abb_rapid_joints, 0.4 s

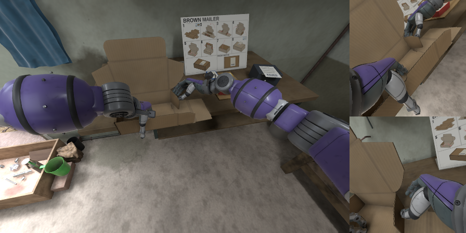R joints 84 42 -58 74 101 -34 21, 654 -118 863, -2 81 -59, 100 2 0, 42, tips 14 19 124, 21 75 125, 4 76 125, -12 76 122. L joints 119 33 -105 110 51 -61 71, 523 29 840, -5 2 -100, -94 33 6, 96, tips 15 9 124, 21 -102 126, 4 -102 125, -12 -103 122. Torso joints 367. Base. Camera 180 -15 1245, 66 -13 -74, -19 -98 0
T_ROB_R: MoveAbsJ [83.5,42.1,-57.5,74.1,101.3,-34.1,21.2], vmax, fine, tool0;
T_ROB_R: g_MoveTo 41.6;
T_ROB_R: Set_thumb [13.7,19.0,124.2];
T_ROB_R: Set_index [20.9,75.4,125.1];
T_ROB_R: Set_middle [4.0,75.7,124.8];
T_ROB_R: Set_ring [-12.4,76.4,122.0];
T_ROB_L: MoveAbsJ [119.3,33.0,-104.7,109.6,50.8,-61.2,70.7], vmax, fine, tool0;
T_ROB_L: g_MoveTo 96.0;
T_ROB_L: Set_thumb [14.6,9.1,123.9];
T_ROB_L: Set_index [21.3,-101.7,125.6];
T_ROB_L: Set_middle [3.9,-102.1,125.2];
T_ROB_L: Set_ring [-12.5,-103.0,122.0];
Set_torso [367.0];
Set_base [0.0,0.0,0.0];

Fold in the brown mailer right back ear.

T_ROB_R: MoveAbsJ [77.6,36.2,-51.3,71.8,109.3,-31.6,14.5], vmax, fine, tool0;
T_ROB_R: g_MoveTo 37.7;
T_ROB_R: Set_thumb [15.3,21.8,124.2];
T_ROB_R: Set_index [20.9,72.4,125.1];
T_ROB_R: Set_middle [4.0,72.7,124.8];
T_ROB_R: Set_ring [-12.4,71.9,122.0];
T_ROB_L: MoveAbsJ [118.8,32.1,-105.2,107.2,53.7,-60.3,68.4], vmax, fine, tool0;
T_ROB_L: Set_thumb [14.7,9.3,124.3];
T_ROB_L: Set_index [21.3,-103.8,124.6];
T_ROB_L: Set_middle [4.9,-117.7,123.8];
T_ROB_L: Set_ring [-12.4,-103.6,121.9];
